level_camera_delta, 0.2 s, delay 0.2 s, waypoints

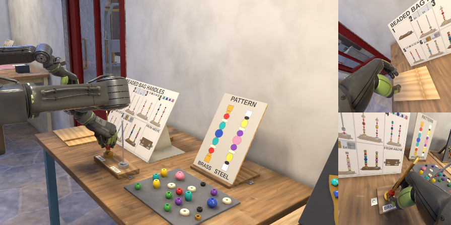R -231 474 1188, -1 95 30, 100 1 1, 10, tips 15 30 124, 15 65 125, 7 45 64, -10 43 57, -22 41 52. L -439 340 1440, 1 100 0, -60 1 -80, 25, tips 15 -27 125, 23 -67 125, 6 -66 126, -10 -40 66, -21 -39 60. Base. Camera 547, 0 27 96, 100 -2 0

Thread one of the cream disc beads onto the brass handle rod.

R500490450500499500515t500489500i500510500m499500507r500497505l500499505 L500500500499500500501t500500500i500500500m500499499r500500500l501500499 B500501500
